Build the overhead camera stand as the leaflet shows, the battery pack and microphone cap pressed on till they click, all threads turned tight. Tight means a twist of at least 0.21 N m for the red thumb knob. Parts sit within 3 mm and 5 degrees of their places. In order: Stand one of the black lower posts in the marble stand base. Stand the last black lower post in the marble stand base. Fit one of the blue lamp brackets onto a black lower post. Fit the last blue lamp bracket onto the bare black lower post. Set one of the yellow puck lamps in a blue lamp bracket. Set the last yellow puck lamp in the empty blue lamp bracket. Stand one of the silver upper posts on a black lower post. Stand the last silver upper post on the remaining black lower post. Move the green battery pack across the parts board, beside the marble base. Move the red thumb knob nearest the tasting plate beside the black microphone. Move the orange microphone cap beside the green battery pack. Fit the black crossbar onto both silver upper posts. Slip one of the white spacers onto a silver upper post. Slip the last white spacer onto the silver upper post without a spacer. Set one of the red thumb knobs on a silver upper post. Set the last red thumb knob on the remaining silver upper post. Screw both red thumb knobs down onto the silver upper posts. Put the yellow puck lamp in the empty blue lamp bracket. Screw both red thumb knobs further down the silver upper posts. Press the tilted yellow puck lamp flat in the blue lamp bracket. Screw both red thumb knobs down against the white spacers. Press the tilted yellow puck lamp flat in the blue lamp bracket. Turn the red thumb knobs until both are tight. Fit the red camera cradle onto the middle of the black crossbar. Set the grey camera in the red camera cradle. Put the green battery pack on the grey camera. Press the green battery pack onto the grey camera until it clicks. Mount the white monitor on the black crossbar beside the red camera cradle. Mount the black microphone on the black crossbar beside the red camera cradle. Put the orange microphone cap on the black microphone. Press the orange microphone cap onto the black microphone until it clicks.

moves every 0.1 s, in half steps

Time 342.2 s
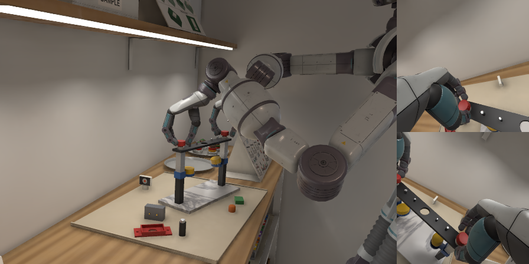C511 R527568604501600500412501548039t521529653i534587655m509588654e595503699 L486566553499600499600501500023t524463653i533418654m509421653e577567476

L498502500502580500500
L500502500502586498500
L500502500502588498500
L500504500502588498500t496491498
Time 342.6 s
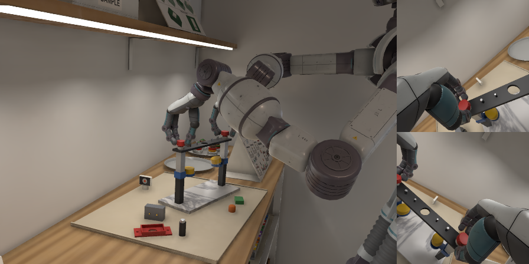C511 R527568604501600500412501548039t521529653i534587655m509588654e595503699 L486566553499600498583500444023t525463653i533418655m509422653e579561466

L500504502502586498500
L500502502502580498500
L500502502502572498500
L502504502500564498500
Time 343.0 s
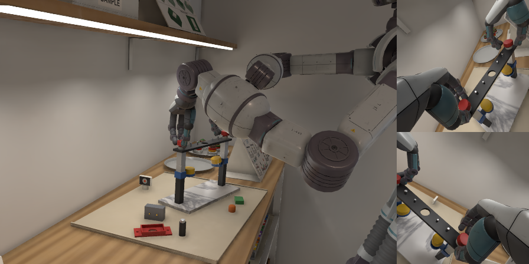C511 R527568604501600500412501548039t521529653i534587655m509588654e595503699 L486566553498600499539500408021t522462653i533419655m509423653e575556465

L502502502500552498500t499492498m500499500
L500502502500538498500t499493498i500504499m500500501
L500502502500522498500t500497499i500502499m500501500
Lt500501500i500499500m500501499
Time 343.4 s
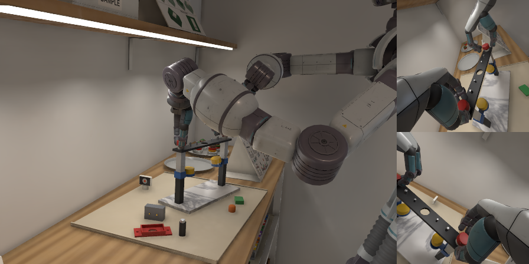C511 R527568604501600500412501548039t521529653i534587655m509588654e595503699 L486567553499600500511500401022t521463653i534420654m509422654e571554469

Lm500500499
Lt499500500i500498500m500499500
L500500500t499500500
Lt500502500i500497500m500497500
Lt500507500i500494500m500492500
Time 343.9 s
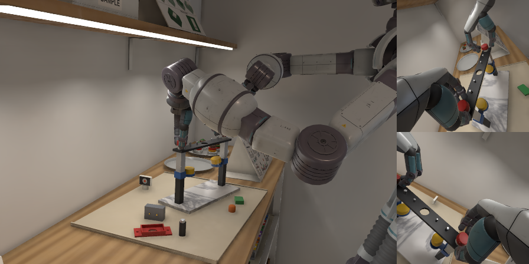C511 R527568604501600500412501548039t521529653i534587655m509588654e595503699 L486567553499600500510500401028t521466653i534416654m509420653e571554470

Lt500508500i500495500m500491501
Lt500505500m500494501
hold
hold
L500500500500486500500
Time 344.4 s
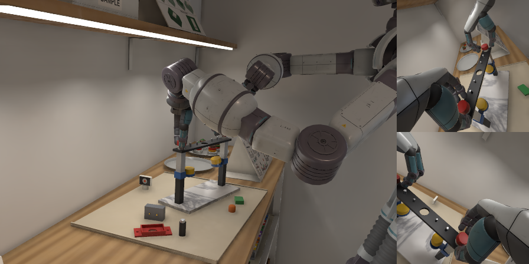C511 R527568604501600500412501548039t521529653i534587655m509588654e595503699 L486567553499600500510500401040t521472653i534412654m509412654e571554470

L500500500500472500500
L500494498500466500500
L502490500500464502500t500497500i500501500m500501500
L502492500500464502500t500494500i500505500m500504500
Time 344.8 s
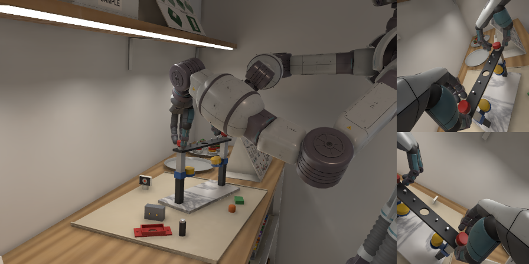C511 R527568604501600500412501548039t521529653i534587655m509588654e595503699 L486566553499600500533500405039t521472653i534412654m509413654e574555466

L500498500500468500500t500491500i500508500m500508500
L498500500500480500500t500494500i500510500m500510500
L500500500500496500500t501500500i500505500m500504500
L500502500500514500500t501500500i499500500m501500500
